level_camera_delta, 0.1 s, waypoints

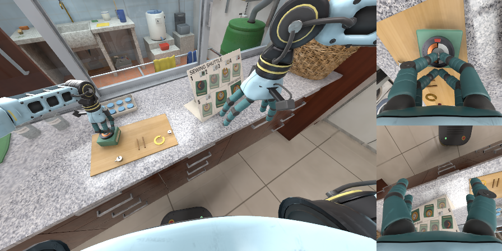R 170 276 250, 0 100 0, -99 0 -14, 112, tips 19 -66 131, 19 66 131, -19 66 131, -19 -66 131. L -395 506 363, 1 99 -11, -12 11 99, 1, tips 19 7 132, 19 -10 131, -19 -8 131, -19 5 131. Base. Camera 591, 0 79 61, 100 0 0

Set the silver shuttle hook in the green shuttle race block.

R500500500500500500500 L500503497512500501499t500495498i500509496m500506498r500494497 B500500500
